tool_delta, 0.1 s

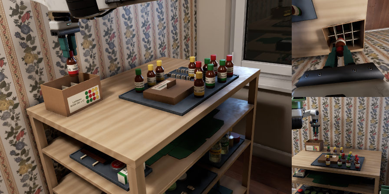R -304 208 993, 0 100 0, -61 0 -79, 23. Base. Camera 412, -3 38 92, 100 8 0

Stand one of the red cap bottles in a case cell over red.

R502500523500500500477 B500500500
